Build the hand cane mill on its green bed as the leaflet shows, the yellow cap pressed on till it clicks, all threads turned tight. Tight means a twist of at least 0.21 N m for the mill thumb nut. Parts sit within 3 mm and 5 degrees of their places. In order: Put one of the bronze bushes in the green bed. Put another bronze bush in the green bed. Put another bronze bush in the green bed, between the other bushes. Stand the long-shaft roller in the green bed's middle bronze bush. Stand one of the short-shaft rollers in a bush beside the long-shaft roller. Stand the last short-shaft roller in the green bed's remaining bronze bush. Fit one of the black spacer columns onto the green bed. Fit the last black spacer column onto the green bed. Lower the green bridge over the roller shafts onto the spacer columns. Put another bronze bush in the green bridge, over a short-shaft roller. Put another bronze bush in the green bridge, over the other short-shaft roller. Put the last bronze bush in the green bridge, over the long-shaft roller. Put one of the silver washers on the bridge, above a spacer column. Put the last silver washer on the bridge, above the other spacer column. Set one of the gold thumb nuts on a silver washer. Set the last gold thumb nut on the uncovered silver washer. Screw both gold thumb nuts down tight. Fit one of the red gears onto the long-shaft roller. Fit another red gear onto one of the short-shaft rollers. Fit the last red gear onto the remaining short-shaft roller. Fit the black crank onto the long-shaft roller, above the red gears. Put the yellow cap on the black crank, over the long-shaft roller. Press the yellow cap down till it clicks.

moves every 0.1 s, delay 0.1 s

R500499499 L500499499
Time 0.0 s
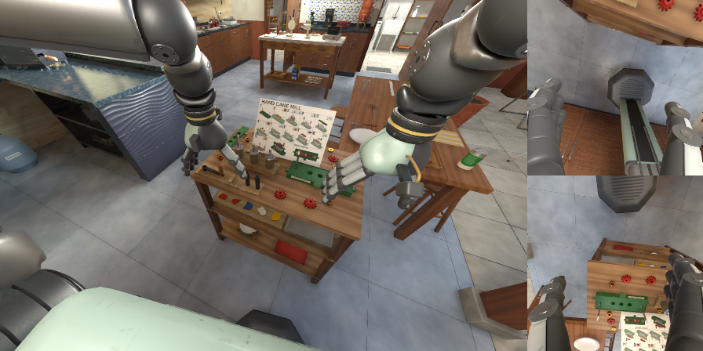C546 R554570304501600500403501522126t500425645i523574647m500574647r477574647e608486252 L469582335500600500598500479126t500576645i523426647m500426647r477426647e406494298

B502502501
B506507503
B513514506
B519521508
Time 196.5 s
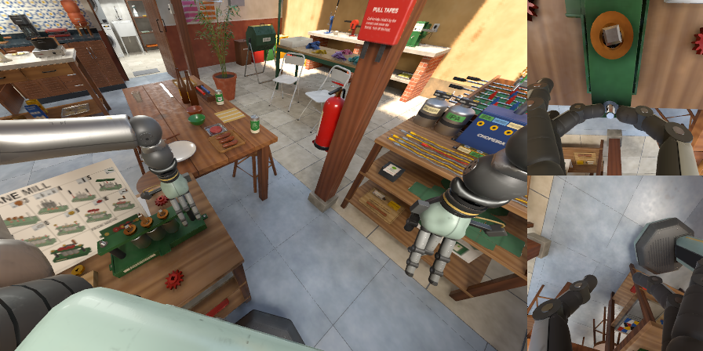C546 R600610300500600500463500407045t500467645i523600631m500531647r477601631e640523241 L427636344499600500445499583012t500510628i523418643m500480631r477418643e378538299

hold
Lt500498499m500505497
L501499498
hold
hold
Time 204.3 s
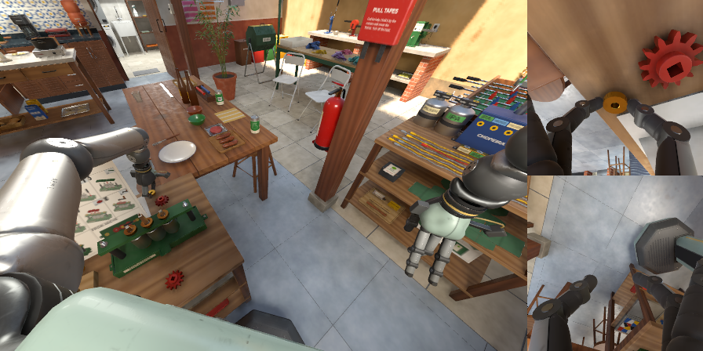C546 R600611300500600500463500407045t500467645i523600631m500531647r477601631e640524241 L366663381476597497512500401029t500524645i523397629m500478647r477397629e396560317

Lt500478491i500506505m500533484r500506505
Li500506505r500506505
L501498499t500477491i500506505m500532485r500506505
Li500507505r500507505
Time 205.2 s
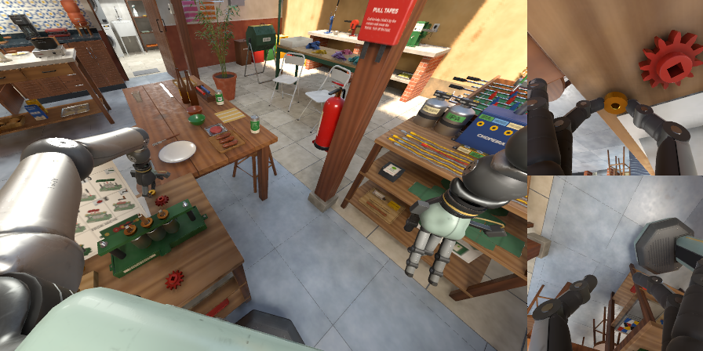C546 R600611300500600500463500407045t500467645i523600631m500531647r477601631e640524241 L366663381476597497512500401025t500522644i523414641m500480646r477414641e396560317

L501498498i500504502r500504502
Li500505503r500505503
hold
hold
L506485501
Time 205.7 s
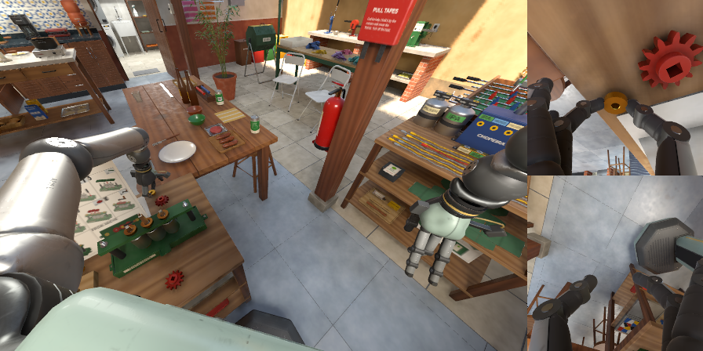C546 R600611300500600500463500407045t500467645i523600631m500531647r477601631e640524241 L366663381476597497512500401025t500522644i523418644m500480646r477418644e396560317

L512472502
L522463499500499500500
L531462493
L536464486500498500500
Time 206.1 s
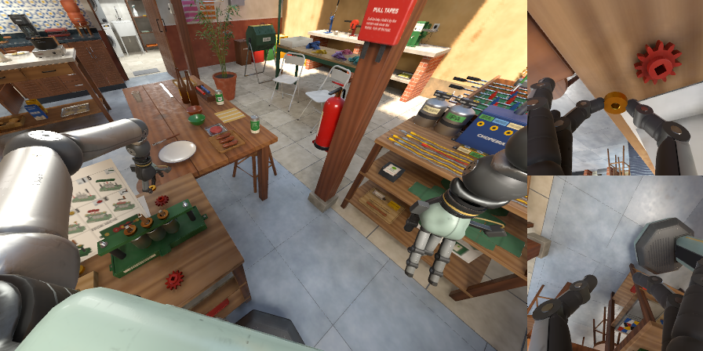C546 R600611300500600500463500407045t500467645i523600631m500530647r477601631e640524241 L374652381476597497513500401025t500522644i523419644m500480646r477419644e392551315

L538469480500497500500e489481490
L539471478500496499500e493478492
L539471476500496499500e497474494
L539471476499496500500e501474496
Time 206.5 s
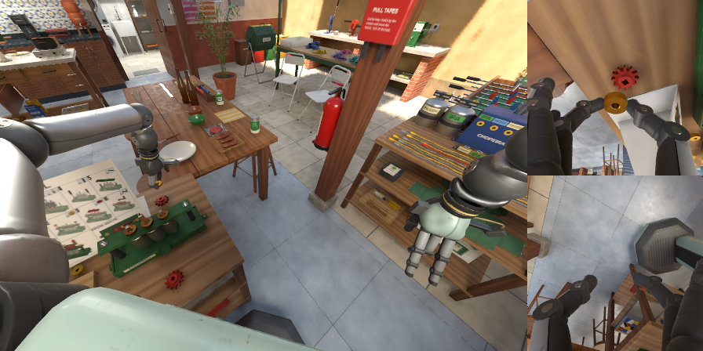C546 R600610300500600500463500407045t500467645i523600631m500531647r477601631e640524241 L390639373477597497517501401025t500522644i523419644m500480646r477419644e387541310

L539471475499496500500e503477498
L540471476499497499500e505477499
L539472476499497499500e508475500
L537476474499497499500e509474499
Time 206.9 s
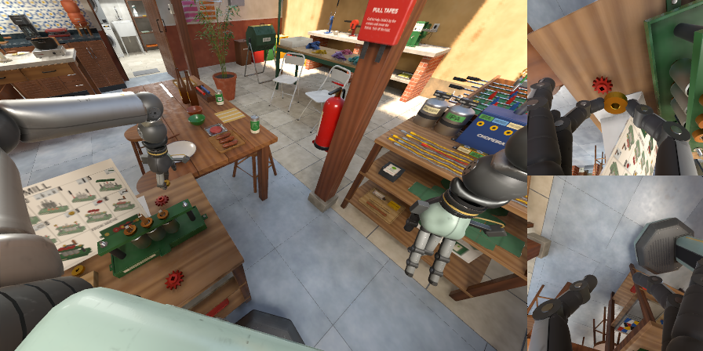C546 R600611300500600500463500407045t500467645i523600631m500531647r477601631e640524241 L407627363478597496522501402025t500522644i523419644m500480646r477419644e388531308

L536480472500497499500e509477499
L532488469500498500500e506486499
L527496468e504493500
L523500470e504494501
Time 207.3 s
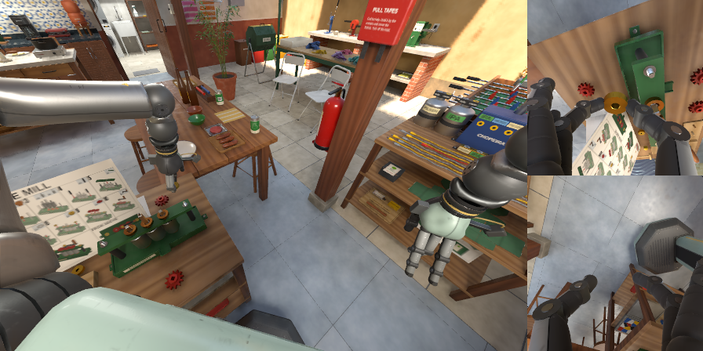C546 R600610300500600500463500407045t500467645i523600631m500531647r477601631e640523241 L422620351478597496525501403025t500522644i523419644m500480646r477419644e390524307

L517501476e506490501
L509501486e506491501
L503500495
hold
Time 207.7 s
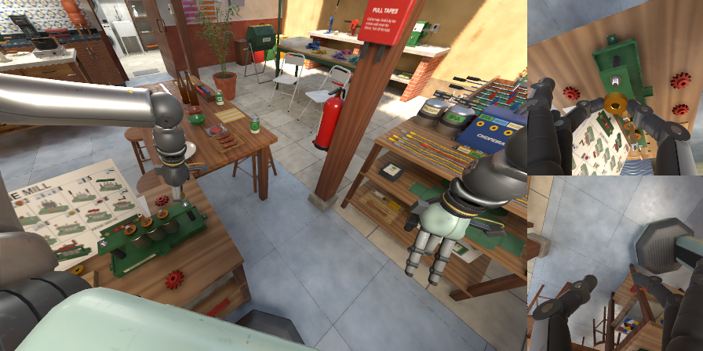C546 R600611300500600500463500407045t500467645i523600631m500531647r477601631e640524241 L428620343478597495525501403025t500522644i523419644m500480646r477419644e391521307

hold
L500499499
L500500499
L501507501499500500500
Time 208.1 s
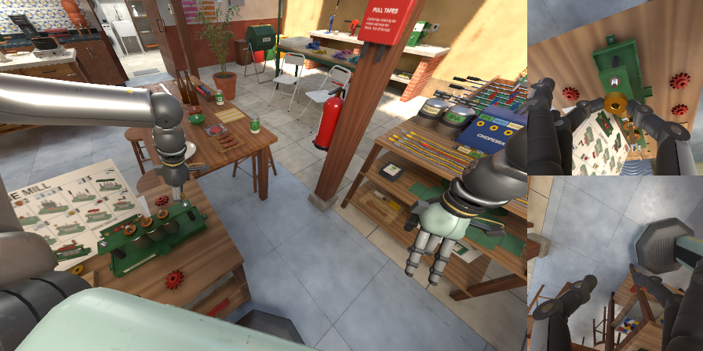C546 R600611300500600500463500407045t500467645i523600631m500531647r477601631e640524241 L429620343478597495525501403025t500522644i523419644m500480646r477419644e391521307

L501514502
L500515502
L499512500
L500510498
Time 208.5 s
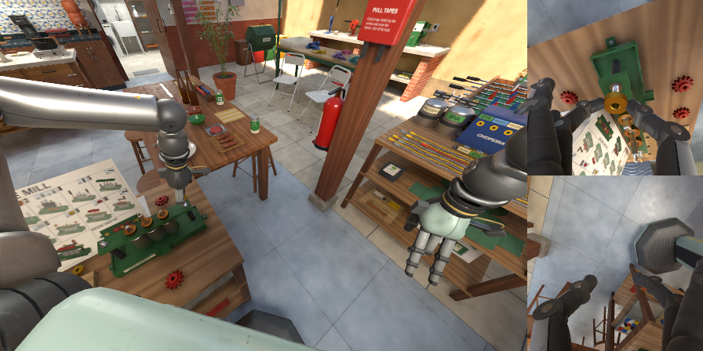C546 R600611300500600500463500407045t500467645i523600631m500531647r477601631e640524241 L429625344478597494525500403025t500522644i523419644m500480646r477419644e392523309

L500509498
L500506499
hold
hold
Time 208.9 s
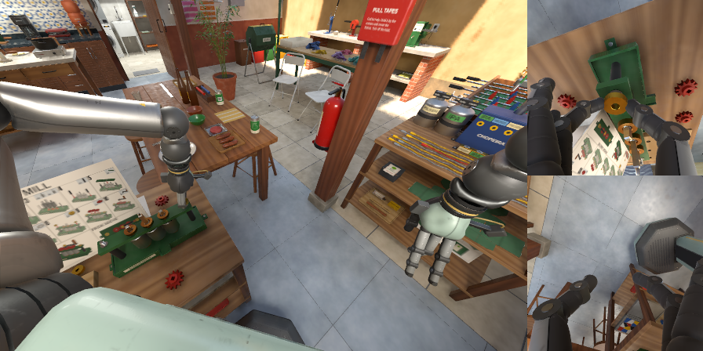C546 R600610300500600500463500407045t500467645i523600631m500531647r477601631e640524241 L429630344478597494525500403024t500522644i523419644m500480646r477419644e393525310

hold
Rt500502500i500502498m500498500r500502498 Lt500483494m500525490
Rt500504499m500494499r500501499 Lt500494498m500509497
Rt500502500m500499500r500502498 Lt500501500m500500501
Ri500504496r500503497 Lm500499500
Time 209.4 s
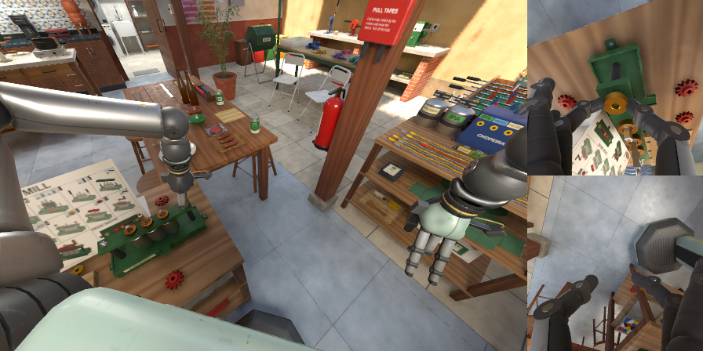C546 R600611300500600500463500407040t500470645i523600632m500528646r477600631e640524241 L429630344478597494525500403028t500524645i523419644m500479647r477419644e393525310

Ri500504496
Lt500500499m500500499
Ri500503498 Lt500502499m500498499
Lt500504500m500496500
Lt500504500
L500497499t500502500i500494497r500494497
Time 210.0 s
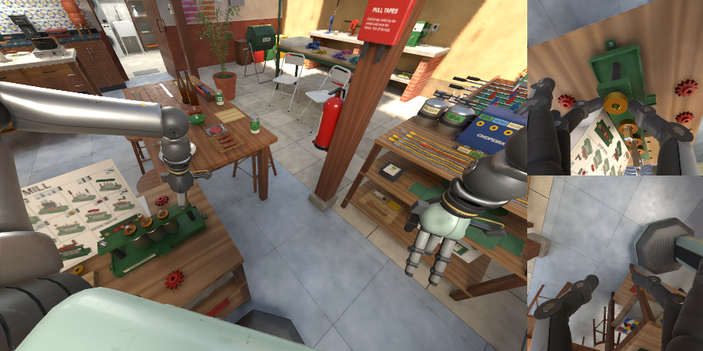C546 R600611300500600500463500407042t500469645i523602630m500529646r477600631e640524241 L429630344478597494525500403033t500527644i523419644m500476646r477419644e393525310

L500485498i500488493m500498500r500488493
L501473497500504499500t500501500i500489493r500488493e498487492
L502477496501518496500t500501501i500492494r500492494e490490486
L503486494501532492500i500493495r500495496e481499481
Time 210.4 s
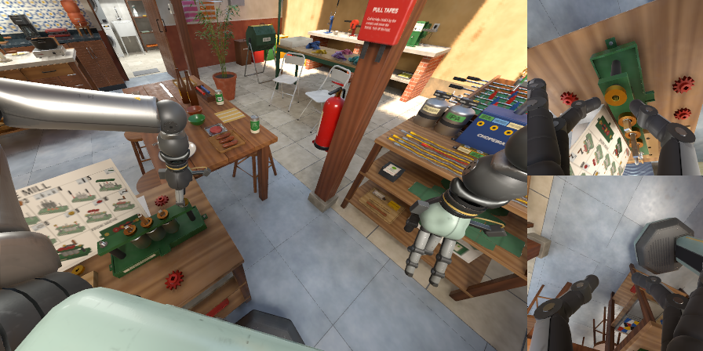C546 R600610300500600500463500407042t500469645i523602629m500529646r477600631e640523241 L429622344479598496520500402037t500528644i523408638m500474646r477408638e390521306

L504492494500538490500i500491493r500489491e478505480
L505494495499539491500i500492493
L505494495497540491500
L507494495496541492500r500497497
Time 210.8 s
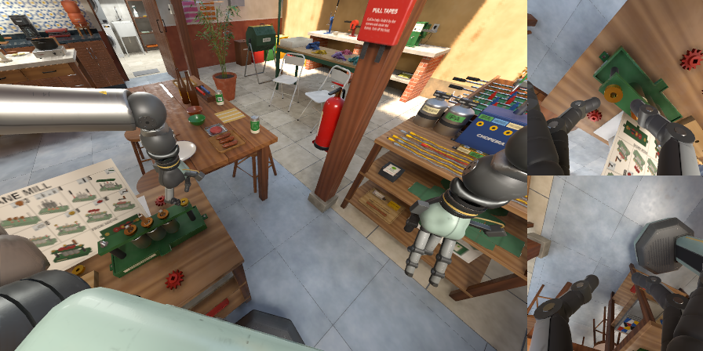C546 R600611300500600500463500407042t500469645i523602629m500529646r477600631e640524241 L432619342493600503464500407038t500529645i523400632m500473646r477399631e381525298

L507493495497543495500i500496496r500499499e499498496
L508493494499546499500i500496496e504492500
L509493493500548500500e505492502
L509493493500548500500e505492502
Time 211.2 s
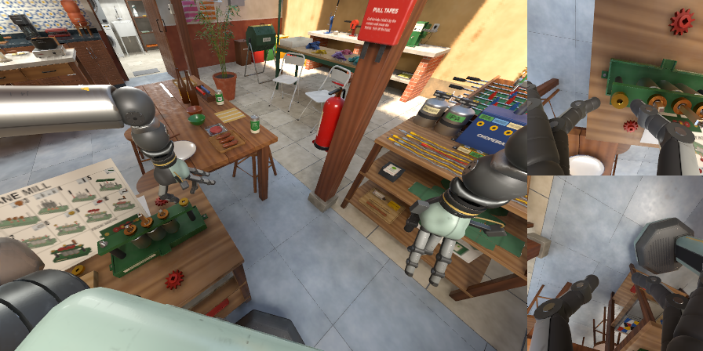C546 R600610300500600500463500407042t500469645i523602629m500529646r477600631e640523241 L435616340500600500414500449038t500529645i523401633m500473646r477397629e380523296

L508493494500548500500e505492502
L507493494500547500500i500496496e506492502
L508492494500548500500e506492502
L508493493500548500500e506492502
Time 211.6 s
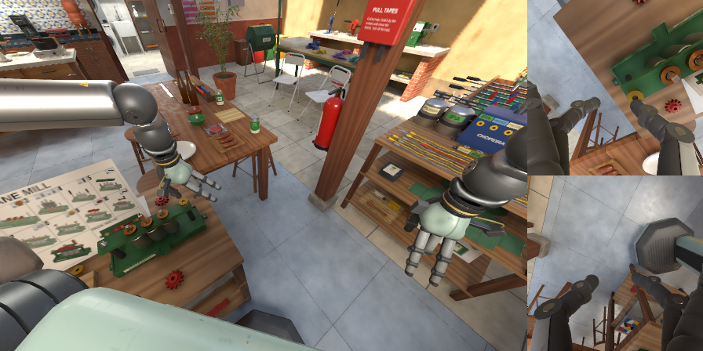C546 R600610300500600500463500407042t500469645i523602629m500529646r477600631e640524241 L439614338500600500402500519038t500529645i523402633m500473646r477397629e382520296

L508493493501547500500i500496496e506492502
L508493494501545500500e506492502
L507494495500538500500e506493502
L505495496500529500500
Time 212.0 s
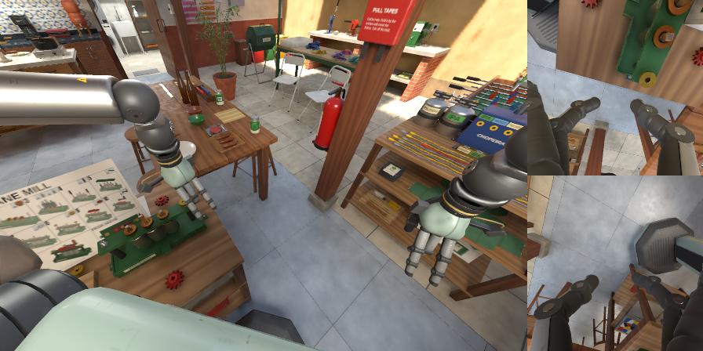C546 R600610300500600500463500407042t500469645i523602629m500529646r477600631e640524241 L443611335500600500437500578038t500529645i523402633m500473646r477397629e384516297

L502497497500516500500i500496496
hold
hold
hold
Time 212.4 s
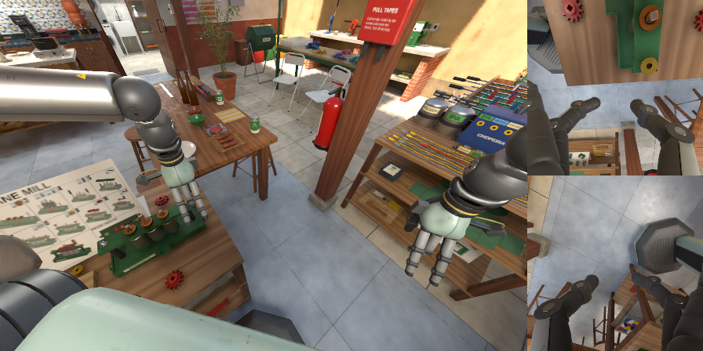C546 R600610300500600500463500407042t500469645i523602629m500529646r477600631e640523241 L444610335500600499454501589038t500529645i523402633m500473646r477397629e384516296

Li500496496
L500500499
hold
L499500500
Li500496496
hold
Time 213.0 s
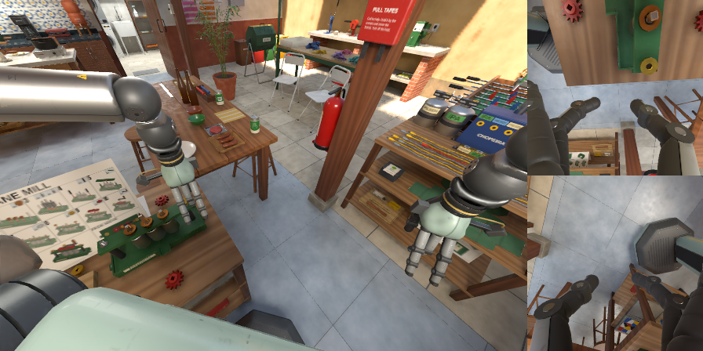C546 R600610300500600500463500407042t500469645i523602629m500529646r477600631e640523241 L443610335500600499453501589038t500529645i523403634m500473646r477397629e384516297

hold
B499501503
Li500496497 B497505513
B493511528
L497500498 B489516543
